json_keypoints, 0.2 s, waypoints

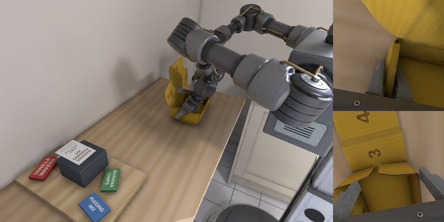R 526 -133 980, 6 1 -100, -96 -26 -6, 106. L 526 82 935, 51 14 -85, 27 -96 1, 16. Base. Camera 49 785 1517, 52 -66 -55, -77 -63 3
{"right": {"points": [518.8, -134.5, 1099.8, 586.2, -116.3, 983.7, 465.2, -149.5, 976.4]}, "left": {"points": [464.3, 65.4, 1036.5, 530.7, 64.5, 934.9, 521.0, 99.3, 934.7]}, "base": [0.0, 0.0, 0.000]}

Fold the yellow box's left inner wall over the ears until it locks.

{"right": {"points": [519.5, -134.8, 1099.0, 586.5, -116.6, 982.7, 465.5, -149.8, 975.7]}, "left": {"points": [464.5, 66.0, 1031.9, 529.2, 73.4, 930.6, 523.7, 92.8, 930.5]}}
